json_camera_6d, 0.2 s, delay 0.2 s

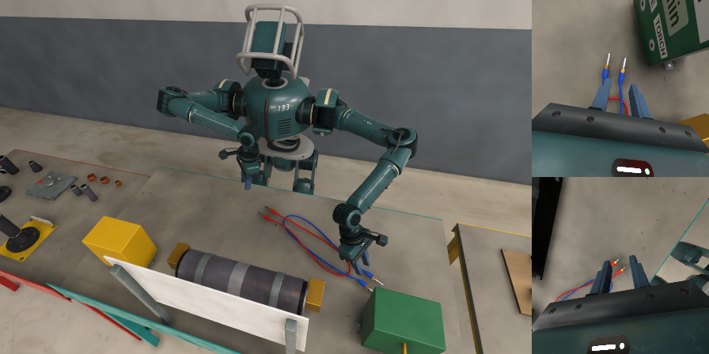R -74 22 1001, -11 74 66, -37 -65 66, 32. L 304 283 855, 36 83 42, -71 54 -45, 32. Base. Camera 918, -7 -70 -71
{"right": {"position": [-0.074, 0.022, 1.001], "rotation": [-0.922, 0.171, -0.347, -0.370, -0.651, 0.662], "gripper": 0.032}, "left": {"position": [0.304, 0.283, 0.855], "rotation": [0.606, 0.133, -0.784, -0.707, 0.541, -0.455], "gripper": 0.032}, "base": [0.000, 0.000, 0.000]}

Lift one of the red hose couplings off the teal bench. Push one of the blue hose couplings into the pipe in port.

{"right": {"position": [-0.046, 0.043, 1.022], "rotation": [-0.978, -0.067, -0.200, -0.093, -0.715, 0.693], "gripper": 0.032}, "left": {"position": [0.305, 0.283, 0.855], "rotation": [0.606, 0.134, -0.784, -0.707, 0.541, -0.454], "gripper": 0.032}, "base": [0.000, 0.000, 0.000]}
